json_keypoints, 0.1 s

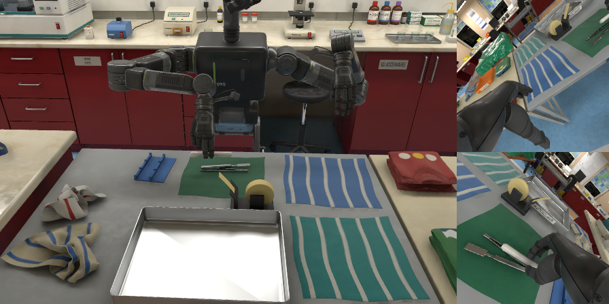R 528 -54 863, -1 0 -100, 100 3 -1, 11, tips 15 33 124, 24 59 125, 6 59 125, -10 43 56, -22 42 51. L 315 394 952, 0 0 -100, -100 0 0, 96, tips 15 12 123, 21 -106 124, 4 -106 125, -13 -107 122, -28 -104 102. Base. Camera 1634 67 1520, -86 -4 -51, -5 100 0
{"right": {"points": [528.5, -53.8, 983.2, 512.0, -54.8, 863.3, 543.1, -53.7, 863.1], "thumb": [15.0, 33.2, 123.9], "index": [23.9, 59.1, 125.1], "middle": [6.0, 59.5, 125.0], "ring": [-9.9, 43.4, 55.7], "little": [-21.7, 41.8, 50.7]}, "left": {"points": [315.0, 394.5, 1072.5, 256.8, 394.3, 952.6, 372.8, 394.3, 952.4], "thumb": [15.0, 12.0, 123.1], "index": [21.1, -105.7, 124.2], "middle": [4.0, -106.2, 125.3], "ring": [-12.6, -106.9, 121.5], "little": [-28.2, -104.4, 102.2]}, "base": [0.0, 0.0, 0.000]}

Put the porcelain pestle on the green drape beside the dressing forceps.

{"right": {"points": [533.0, -23.8, 975.0, 522.9, -24.4, 855.0, 542.9, -23.2, 855.0], "thumb": [15.9, 46.9, 119.5], "index": [22.6, 52.0, 122.8], "middle": [5.7, 53.2, 122.5], "ring": [-10.0, 43.7, 55.4], "little": [-21.3, 41.8, 50.7]}, "left": {"points": [314.8, 394.3, 1072.4, 256.7, 394.1, 952.5, 372.7, 394.1, 952.4]}, "base": [0.0, -0.1, 0.000]}
